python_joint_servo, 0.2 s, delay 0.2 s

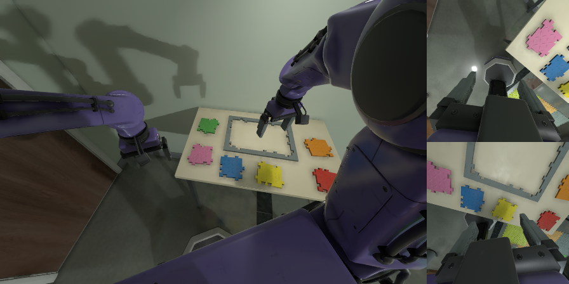R joints 170 -17 -26 123 42 -67 -19, 391 -343 250, 0 0 -100, 0 -100 0, 94. L joints 163 3 28 115 3 -61 51, 414 91 226, 0 0 -100, 0 -100 0, 94. Torso joints 710. Base. Camera 122 -24 638, 58 -19 -79, -31 -95 0
right.servo_j([2.959, -0.299, -0.449, 2.141, 0.737, -1.175, -0.327])
right.gripper.move(0.094)
left.servo_j([2.853, 0.052, 0.496, 2.006, 0.061, -1.073, 0.897])
left.gripper.move(0.094)
torso.move(0.710)
base.move(0.000, 0.000, 0.000)

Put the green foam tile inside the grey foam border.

right.servo_j([2.962, -0.299, -0.450, 2.144, 0.737, -1.173, -0.329])
left.servo_j([2.856, 0.052, 0.498, 2.008, 0.061, -1.072, 0.899])
base.move(0.029, 0.003, 0.179)
